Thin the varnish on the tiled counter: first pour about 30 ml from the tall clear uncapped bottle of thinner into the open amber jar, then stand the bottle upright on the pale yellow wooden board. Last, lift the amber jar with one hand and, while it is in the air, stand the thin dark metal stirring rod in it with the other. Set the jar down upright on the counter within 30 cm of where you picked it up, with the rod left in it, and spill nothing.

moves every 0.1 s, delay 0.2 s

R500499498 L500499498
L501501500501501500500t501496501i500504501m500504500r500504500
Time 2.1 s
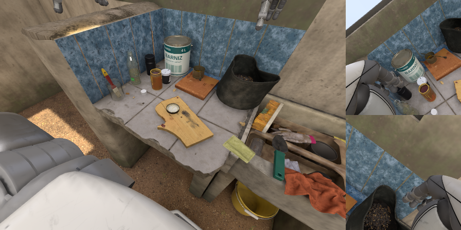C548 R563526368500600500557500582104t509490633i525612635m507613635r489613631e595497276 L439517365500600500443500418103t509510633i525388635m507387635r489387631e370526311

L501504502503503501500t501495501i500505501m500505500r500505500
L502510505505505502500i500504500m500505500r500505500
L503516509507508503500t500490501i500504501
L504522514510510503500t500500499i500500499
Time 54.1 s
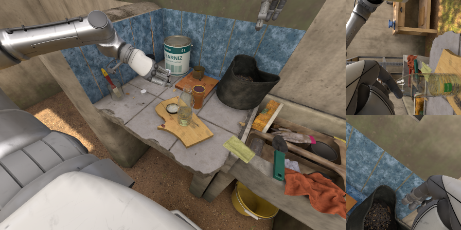C548 R563527368500600500557500582091t510499635i524608636m506606635r489608631e595497275 L492575365568566531448514584035t513485627i517414628m507453581r489457571e375537322

R497514492505501506500i500498500m500501500 L517496529490488508500t501493499e521524530
R495521490506502509500 L524501528490488508500i501505500e526527533
R493529487509502512500 L529505527489488508500t500497500i500504500
R491534485511502514500 L531507526489488508500t500500501i500501500
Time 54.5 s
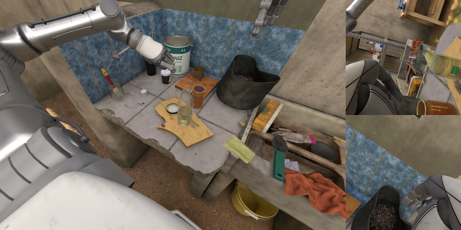C548 R562531367494600505558499581095t510496633i525607635m506607635r489608631e599499274 L496573379554579529433520571020t515475622i517424624m507453581r489457571e383539332

R490536484511502514500 L532508525489488509500t499500500i501505499m500500499r500500499
R489537483511502515500 L532508525490488509500t500499500i500501500r500499500
R489537484511502515500 L531509525490487508500t500497499i500502499
R489538484511502515500 L531509525489487508500i499499500r500500501
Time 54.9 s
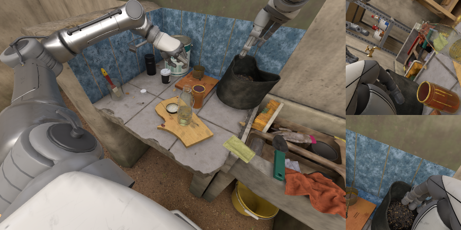C549 R555546359476595521560498580095t510496633i525607636m506607635r489608631e611509266 L505577387538590523419521554017t516474622i518428623m507453580r489457571e395549341

R490538486511502515500 L531509526489488508500t500498500
R489539488511501515500 L531509526490488508500e548505522
R488541493511501515500 L531510526490488508500e550501520
R487543499511502514500 L531510526489488508500
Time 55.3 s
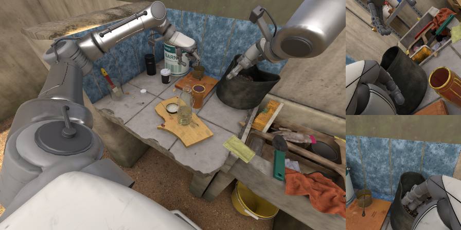C549 R550560354460585535563498578095t510496633i525607636m506607635r489608631e621523261 L515581397525596514409519538015t516472622i518428623m507453580r489457572e412553352

R487546506511502514500 L528512524490489508500
R486547511511502514500 L525515521492490507500
R487545513510502513500 L519518515495493505500
R488539512509502511500 L514518508497495503500
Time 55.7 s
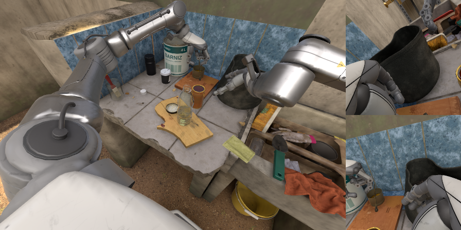C549 R544577355445568548565499576095t510496633i525607636m506607635r489608631e625543260 L526585408512599500403512519014t516471622i518428623m507453580r489457572e432553359

R492528509507502508500 L507515503499497501500
R494519505505502505500 L503512499500499500500
R498510502503501503500 L501507498500500500500
hold
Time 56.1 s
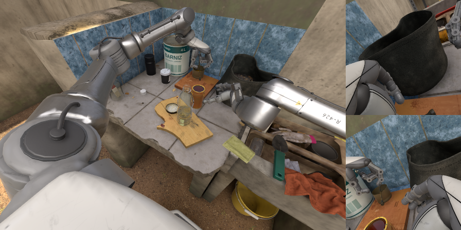C549 R538594361436551557566500575095t510496633i525607636m506607635r489608631e623565261 L532593413507600494401508510014t516471622i518428623m507453580r489457572e442555360

hold
hold
R500499499
hold
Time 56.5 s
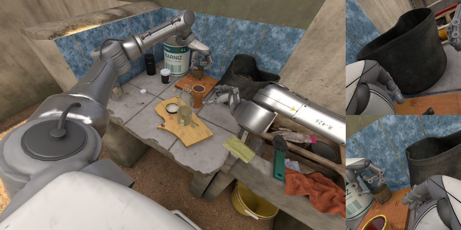C549 R538596361435549558567500574095t510496633i525607636m506607635r489608631e622570260 L532595413507600494401507510014t516471622i518428623m507453580r489457572e443557360

hold
R500498498
hold
R500498498
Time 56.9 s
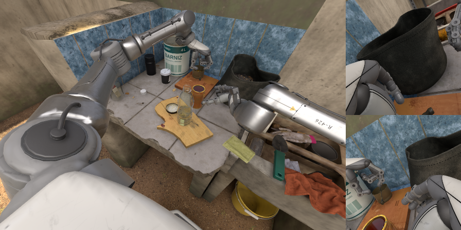C549 R538596362435549558567500574095t510496633i525607636m506607635r489608631e622570260 L532595413507600494401508510014t516471622i518428623m507453580r489457572e443557360

hold
hold
R497501501t500502500i500498500m500498500r500498500 L500501498
R494504505t500506501m500499500 L500504498
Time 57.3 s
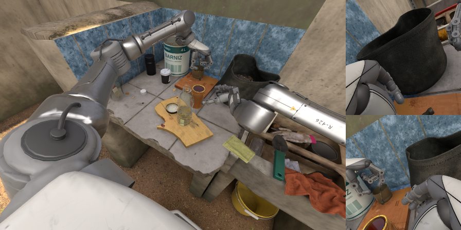C549 R538595361435549558567500574095t510496633i525607636m506607635r489608631e622570260 L532595413507600494401508511014t516471622i518428623m507453580r489457572e443557360

R489508510t500501500i500499500m500499500r500499500 L500507499500501500500
R485511513t500503500m500499500r500497500 L500510499t500498500i500501500
R483514516t500507500i500497500m500498500r500494500 L500513499t500499500
R482514516t500503500i500498500m500497500r500497500 L501514498t500496499i500504499m500500499r500500498
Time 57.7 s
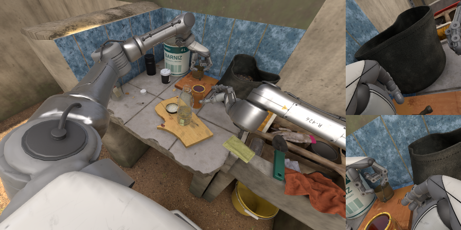C549 R534598365435549558567500574090t510499634i525605636m506606635r489606631e619571263 L532597413507600494401508511014t516471622i518428623m507453580r489457572e443558360

R484512514t500502500i500496500m500495500r500496500 L501512498t500499500i500501500m500500501r500500499
R488509510i500496500m500495500 L501509497m500500501
R492506506t500505500i500499500m500499500r500498500 L501506497t500497499i500503499m500500499
R495503503t500499500m500499500 L501503498t500499500i500501500m500499500r500500501
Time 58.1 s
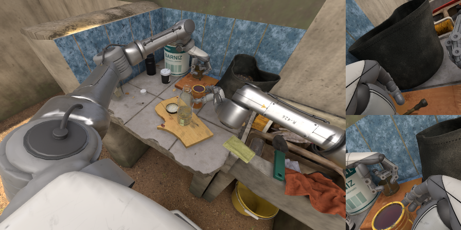C549 R527604371435549558567500575082t511503634i525601636m506601635r489600631e612576269 L533603413507600494401508511011t517468622i518429623m507453580r489457571e443561360

Rt500499500i500499500m500499500 Lt500499500i500501500m500500501
R499499499 L500499498t500497499i500503499m500500499r500500499
Rt500501500i500500499m500498500r500498500 L500499498t500498500i500502500m500500501r501500500
Rt501504500i500497500m500495500r500495500 Lt500496501i500504501
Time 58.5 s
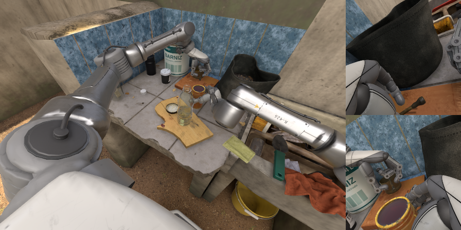C549 R525605373435549558567500574079t511504634i525600636m506599635r489599631e609577271 L533605413507600494401508511009t517467622i518430623m507453580r489457571e443562360

Ri500495500m500495500r500495500 Li500503501r500500501
Rt501504500i500494500m500495500r500495500 Lt501496500i501505500
Rt501504500i500495500m500495500r500495500 Lt501495500i501505500
Rt501504500i500495500m500495500r500495500 Lt501495500i501505500
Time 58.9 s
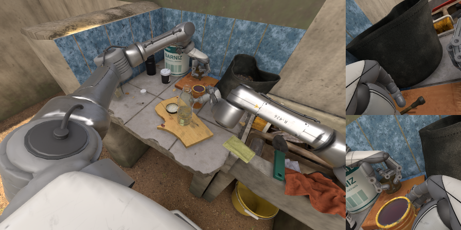C549 R525605373435549558567500574073t511507634i525597635m506595635r489595631e609577271 L533605413507600494401508511004t517464622i518434624m507453580r490457571e443562360

Rt501504500i500495500m500501500r500495500 Lt501495500i500505500
Rt501504500i500495500m500502500r500495500 Lt501495500i500505500
Rt501504500i501500500m500502500r500499500 Lt500499499i500502499
Rt500501500i500499500m500499500 Lt501496498i501505497m500500498r500500498
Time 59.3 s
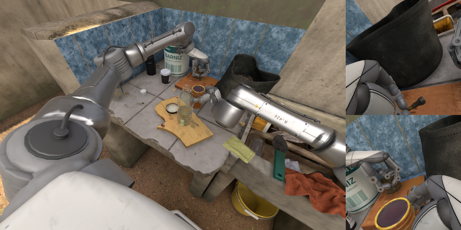C549 R525605373435549558567500574063t512511634i524590635m506592635r489589631e609577271 L533605413507600494401508511000t518458623i519439624m507453580r489457572e443562360

Rt500505500i500497500m500498500r500499500 Lt500493497i501507496m500500496r500500497
Rt500509500i500494500m500497500 Lt501492498r500500497
Rt500510500m500497500 Lt501492498m500500497r500500497
Rt500510499i500493499m500497499r500498500 Lt501493497m500500497r500500497
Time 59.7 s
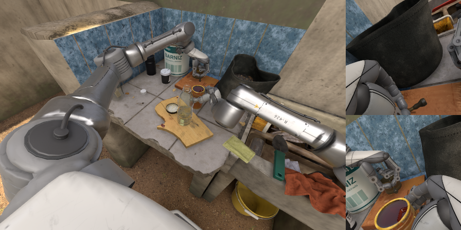C549 R525605373435549558567500574061t512513634i525589635m506592635r489589631e609577271 L533605413507600494401508511000t518457622i519441624m507453577r489457569e443562360

Rt500510499 Lt501493497m500500497r500500497
Rt500510499m500497500 Lt501493497m500500497r500500497
Rt500510499i499493500 Lt501493497m500500497r500499497
Rt500510499
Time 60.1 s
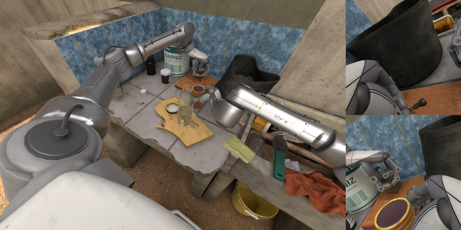C549 R525605373435549558567500574059t513514634i525588635m506591635r489589631e609577271 L533605413507600494401508511000t518456623i519441624m507453574r489456565e443562360

Rt500510499 Lt501493497m500500497r500499497
R501498498t500510499
R501498497t500510499 Lt501493497m500499497r500499498
Rt500510499
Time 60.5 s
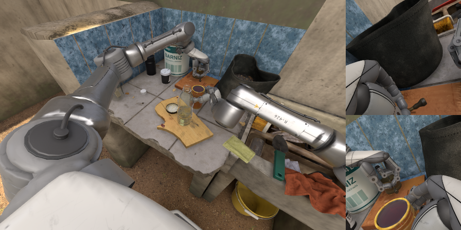C549 R525605373435549558567500574059t513514634i525588635m506590636r489588631e609577271 L533605413507600494401508511000t518456623i519441624m507453570r489455562e443562360

Rt500510499
Rt500511499
Rt500511499
Rt500511499
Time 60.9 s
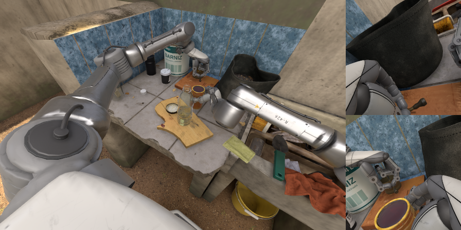C549 R525605373435549558567500574059t513514634i525588635m506590636r489588631e609577270 L533605413507600494401508511000t518456623i519441624m507452568r489454561e443562360

Rt500511499
Rt500511499
Rt500511499
Rt500511499
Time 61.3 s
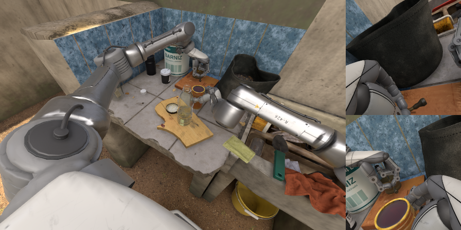C549 R525605373435549558567500574059t513514634i525588635m506590636r489588631e609577270 L533605413507600494401508511000t518456623i519441624m507452568r489454561e443562360

Rt500511499
Rt500511499
Rt500511499
Rt500511499
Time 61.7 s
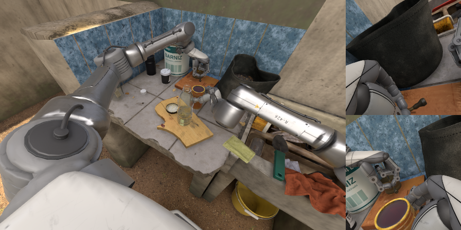C549 R525605373435549558567500574059t513514634i525588635m506590636r489588631e609577270 L533605413507600494401508511000t518456623i519441624m507452568r489454561e443562360

Rt500511499
Rt500511499
Rt500511499
Rt500511499
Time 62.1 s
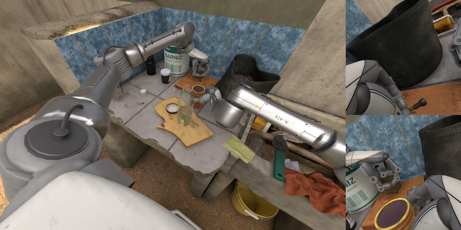C549 R525605373435549558567500574059t513514634i525588635m506590636r489588631e609577270 L533605413507600494401508511000t518456623i519441624m507452568r489454561e443562360

Rt499511499
Rt499511499
Rt499511499
Rt499511499
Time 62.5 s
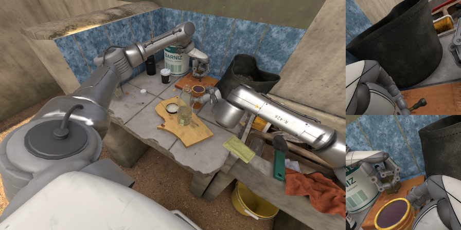C549 R525605373435549558567500574059t513514634i525588635m506590636r489588631e609577270 L533605413507600494401508511000t518456623i519441624m507452568r489454561e443562360

Rt499511499
Rt499511499
Rt499511499
Rt499511499
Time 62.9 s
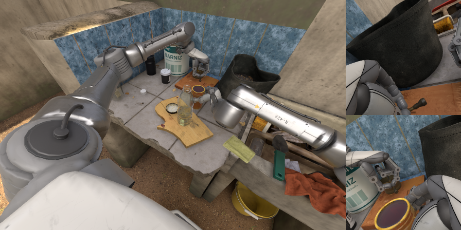C549 R525605373435549558567500574059t513514634i525588635m506590636r489588631e609577270 L533605413507600494401508511000t518456623i519441624m507452568r489454561e443562360

Rt499511499
Rt499511499
Rt499511499
Rt499511499
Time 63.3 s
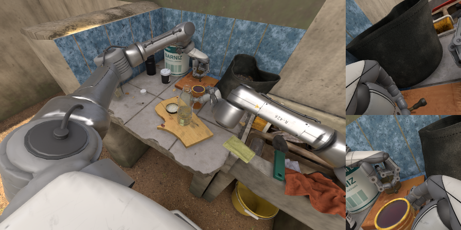C549 R525605373435549558567500574059t513514634i525588635m506590636r489588631e609577270 L533605413507600494401508511000t518456623i519441624m507452568r489454561e443562360

Rt499511499
Rt499511499
Rt499511499
Rt499511499
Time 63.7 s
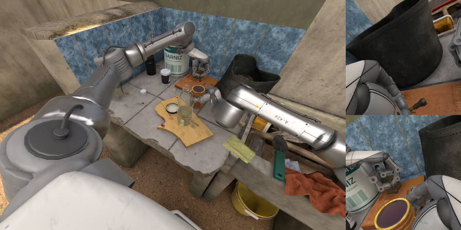C549 R525605373435549558567500574059t513514634i525588635m506590636r489588631e609577270 L533605413507600494401508511000t518456623i519441624m507452568r489454561e443562360

Rt499511499
Rt499511499
Rt499511499 Lt500492496i501507497r500499500
Rt499511499m500498500
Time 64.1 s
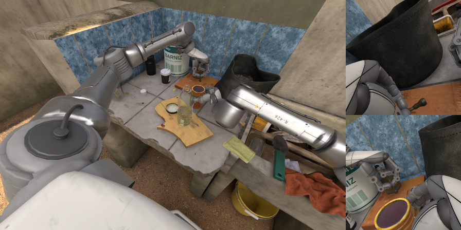C549 R525605373435549558567500574059t513514634i525588635m506590636r489588631e609577270 L533605413507600494401508511000t518456623i519441624m507452568r489454561e443562360

Rt499511499
Rt499511499i500494500
Rt499511499 Lt500495499i501506497
Rt499511499 Lt500495499
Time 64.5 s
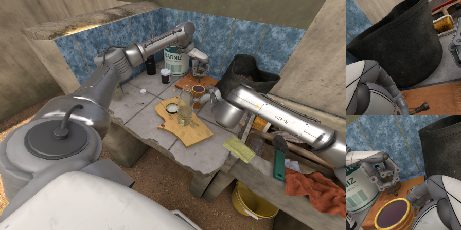C549 R525605373435549558567500574059t513514634i525588635m506590636r489588631e609577270 L533605413507600494401508511000t519454621i519442624m507452568r489454560e443562360

Rt498511498 Lt500495499
Rt498511498 Lt500495498i501507497
Rt498510499 Lt500495498
Rt498510499 Lt500495498
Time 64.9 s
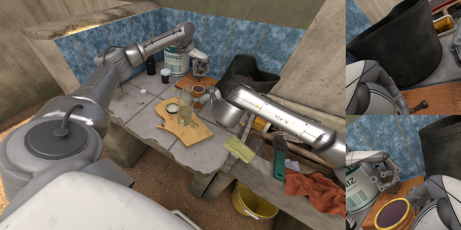C549 R525605373435549558567500574059t513514634i525588636m506590636r489588631e609577270 L533605413507600494401508511000t519454622i519442624m507452568r489454560e443562360

Rt498510499 Lt500498500i501503499
Rt498511499 Lt500499500m500500502r500501501
Rt498511499 Li501503498m500500503r500501503
Rt498511499 Lm500501504r500501503
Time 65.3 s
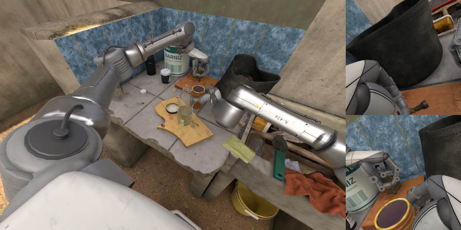C549 R525605373435549558567500574059t513514634i525588636m506590636r489588631e609577270 L533605413507600494401508511000t519454622i519442624m507452568r489454560e443562360

Rt498511499 Lr500501503
Rt498511499 Lm500500502
Rt498511499
Rt498511499 Lm500500501
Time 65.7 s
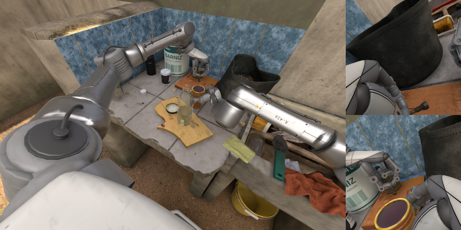C549 R525605373435549558567500574059t513514634i525588636m506590636r489588631e609577270 L533605413507600494401508511000t519455622i520442624m507453572r489455564e443562360

Rt498511499
Rt498511499
Rt498511499 Li500502499
Rt498511499 Lt500499499
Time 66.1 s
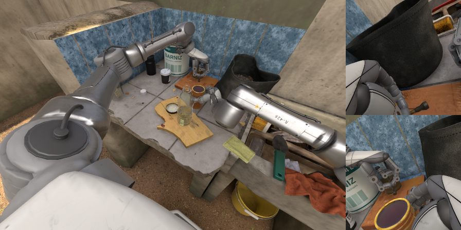C549 R525605373435549558567500574059t513514634i525588636m506590636r489588631e609577270 L533605413507600494401508511000t519455622i520442624m507453573r489455565e443562360

Rt498511499
Rt498511499
Rt498511499
Rt498511499
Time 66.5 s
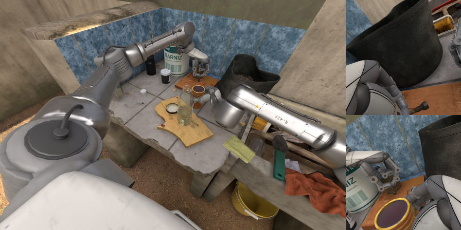C549 R525605373435549558567500574059t513514634i525588636m506590636r489588631e609577270 L533605413507600494401508511000t519455622i519442624m507453573r489455565e443562360

Rt498511499
Rt498511499
Rt498511499i500494499
Rt498511499
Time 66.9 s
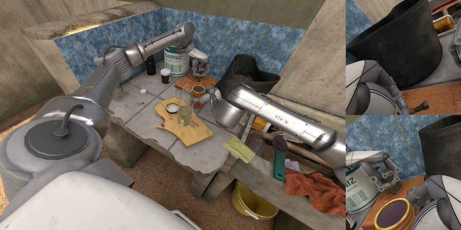C549 R525605373435549558567500574059t513514634i525588636m506590636r489588631e609577270 L533605413507600494401508511000t519455622i519442624m507453573r489455565e443562360

Rt498511499
Rt498511499
Rt498511499
Rt498511499 Lt500498499i500503498
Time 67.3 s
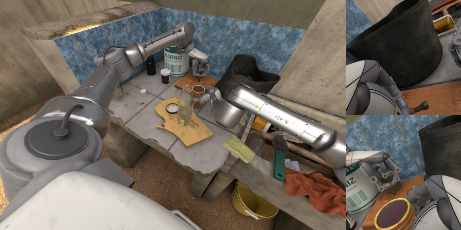C549 R525605373435549558567500574059t513514634i525588635m506590636r489588631e609577270 L533605413507600494401508511000t519455622i519442624m507453573r489455565e443562360

Rt498511499
Rt498511499 Li501503499
Rt498511499m500498499
Rt498511499 Lt500498500
